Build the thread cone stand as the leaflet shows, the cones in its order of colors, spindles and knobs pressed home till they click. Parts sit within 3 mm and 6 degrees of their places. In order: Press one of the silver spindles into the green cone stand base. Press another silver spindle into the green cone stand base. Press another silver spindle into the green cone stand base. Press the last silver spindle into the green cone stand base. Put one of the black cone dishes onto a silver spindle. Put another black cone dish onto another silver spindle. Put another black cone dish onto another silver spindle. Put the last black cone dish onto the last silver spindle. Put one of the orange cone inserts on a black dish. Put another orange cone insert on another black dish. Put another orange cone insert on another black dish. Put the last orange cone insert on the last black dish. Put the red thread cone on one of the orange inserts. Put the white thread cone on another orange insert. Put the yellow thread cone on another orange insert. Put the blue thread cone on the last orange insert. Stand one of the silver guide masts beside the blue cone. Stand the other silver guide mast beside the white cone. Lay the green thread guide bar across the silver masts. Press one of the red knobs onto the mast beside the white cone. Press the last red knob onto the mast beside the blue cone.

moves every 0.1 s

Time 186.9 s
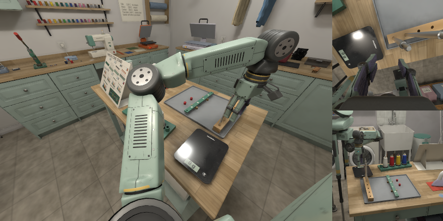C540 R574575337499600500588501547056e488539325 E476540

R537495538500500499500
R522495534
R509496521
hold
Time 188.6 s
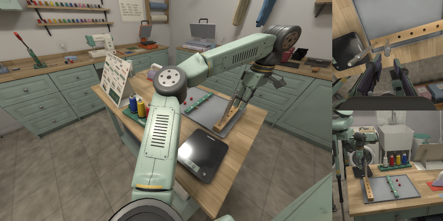C540 R585574350500600500588500547032e503540325 E476540

R489512520
R486516525
R488513521
R492508513
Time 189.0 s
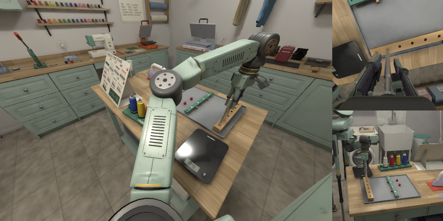C540 R580579359500600499588500547032e500543327 E476540

hold
hold
hold
hold
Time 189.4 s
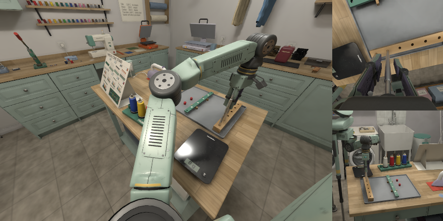C540 R580579359500600500588500547032e499544327 E476540

R500500500500500500468
hold
hold
hold
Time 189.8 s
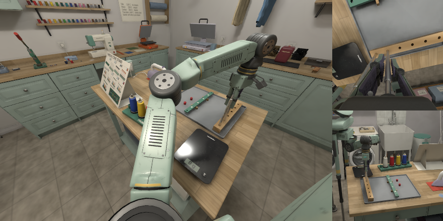C540 R580579359500600500588500547013e499544327 E476540

hold
hold
hold
hold
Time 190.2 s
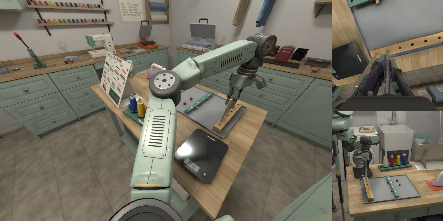C540 R580579359500600500588500547010e499544327 E476540

hold
hold
R501483500
R500464500
